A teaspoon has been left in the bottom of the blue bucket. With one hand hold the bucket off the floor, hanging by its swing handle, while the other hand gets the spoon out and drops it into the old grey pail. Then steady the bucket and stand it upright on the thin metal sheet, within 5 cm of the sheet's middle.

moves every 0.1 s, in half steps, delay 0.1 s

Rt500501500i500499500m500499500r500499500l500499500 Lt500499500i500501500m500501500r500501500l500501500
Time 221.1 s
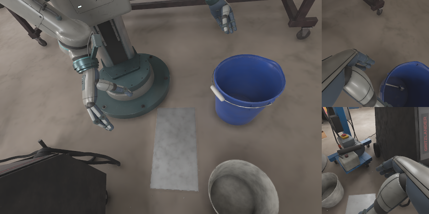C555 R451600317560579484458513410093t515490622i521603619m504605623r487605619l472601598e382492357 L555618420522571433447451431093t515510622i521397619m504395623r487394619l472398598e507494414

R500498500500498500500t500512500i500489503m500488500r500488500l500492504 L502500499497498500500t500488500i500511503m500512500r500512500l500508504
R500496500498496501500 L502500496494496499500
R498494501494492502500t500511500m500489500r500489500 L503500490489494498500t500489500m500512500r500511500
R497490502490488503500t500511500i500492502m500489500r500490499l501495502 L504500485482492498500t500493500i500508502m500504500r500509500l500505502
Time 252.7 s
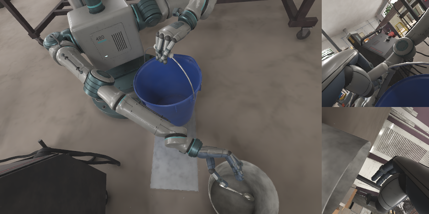C555 R531655278537526411592498538031t515524622i521571623m504571623r487571619l472572608e423610353 L481600367458581458557559557000t515456621i522450620m506456621r488453619l472413605e533610476

Rl500501500
Ll500501500
Lt496474486l500496499
Ll500494499
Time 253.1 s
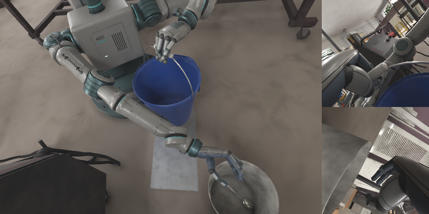C555 R531655278537526411592498538032t515524622i521571623m504571623r487571619l472573608e423610353 L481600367458581458557559557000t515456621i522450620m506456621r488453619l472413605e533610476

Ll500496499
Ll500499500
hold
Ll500501501
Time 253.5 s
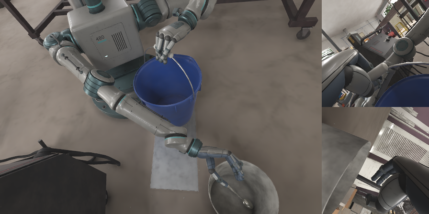C555 R531655278537526411592498538032t515524622i521571623m504571623r487571619l472573608e423610353 L481600367458581458557559557000t515457621i522450620m506456621r488453619l472409604e533610476

Ll500502501
hold
hold
R494492502502502499500 Ll500502501
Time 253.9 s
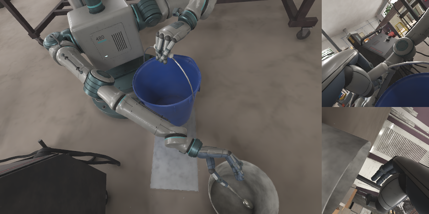C555 R531655278537526411592498538032t515524622i521571623m504571623r487571619l472573608e423610353 L481600367458581458557559557000t515457621i522450620m506456621r488453619l472411604e533610476

R486484505506504498500
R472472505510510497500
R459466507517514496500e472408478 Ll500502500
R440458506521518495500
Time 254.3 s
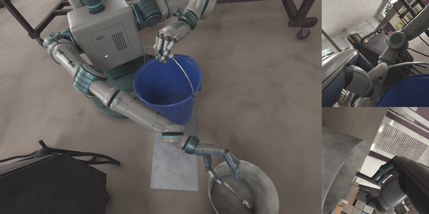C555 R527651279533530411594495533032t515524622i521571623m504571623r487571619l472573608e420600350 L481600367458581458557559557000t515457621i522450620m506456621r488453619l472413605e533610476

R429456507525522494500
R422460504528524495500 Ll500496499
R416466499528524495500 Ll500494498
R412468497529522492500 L500498497
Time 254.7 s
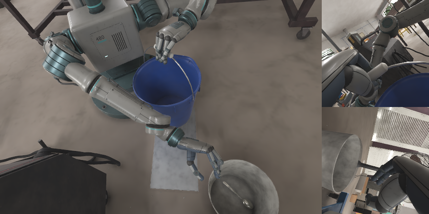C555 R510643280520546413598486516032t515524622i521571623m504571623r487571619l472573608e412578348 L481600367458580458557559557000t515457621i522450620m506456621r488453619l472413605e533611476

R411472495529522492500e442434502 L501498494
R411472495528524495500e444438508 L500498490l500496499
R412472494528524495500e446442514 L498498487502498499500l500495498
R412474494527522493500e450446519 L499498481
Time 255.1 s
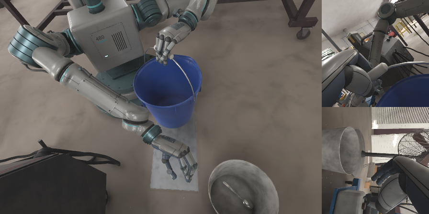C555 R490637279509562422598480495032t515524622i521571623m504571623r487571619l472573608e400563349 L481601366458581458557559557000t515457621i522450620m506456621r488453619l472407603e534609475

R411474495527522493500e450448523 L499500478499496498500l500499500
R414478503529522492500e450454523 L500500473i497522488
R423484513526522489500e452462522 L500500468500498500500
R431492527521524485500e448468520 L498500462500496500500l500501501
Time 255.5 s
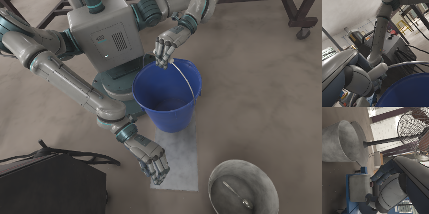C555 R470633280501576435594477475032t515524622i521571623m504571623r487571619l472573608e388552353 L481601360459581457556559558000t515457621i522450620m506456621r488453619l472405602e535604472

R440500543519524482500e444476515 L498502460500494500500
R445506554518522480500e440484508 L499504457l500501501
R451508562517522478500e437490505 L498504452500496500500l500501501
R453512565515522477500e439496507 L497506451500494500500
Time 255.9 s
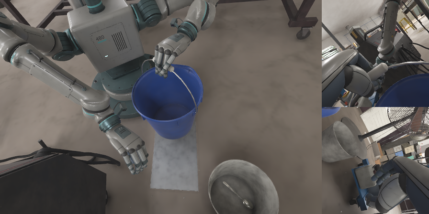C555 R457633290502584446584469455032t515524622i521571623m504571623r487571619l472573608e375547356 L480602351460581457554559560000t515457621i522450620m506456621r488453619l472406602e537595466

R453512565515522477500e441500507 L498506452500494500500l500502501
R451512566515522477500e441502507 L499506454500494500500
R453512565514522478500e446504507 L499506457
R460512561515522480500e455508505 L499506461499496498500l500502501
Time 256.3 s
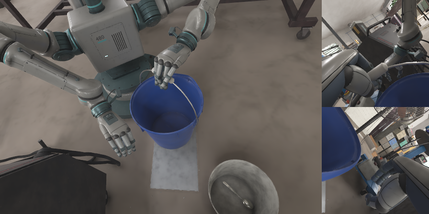C555 R447636305510589455569461438032t515524622i521571623m504571623r487571619l472573608e361547357 L480604340462581455552559562000t515457621i522450620m506456621r488453619l472408603e538586458

R467510553513520481500 L500506466499496498500
R480510541513518484500 L499504471500496500500t496474485
R495510531511516485500 L500504476500496500500l500502501
R508506521508512487500 L499502481
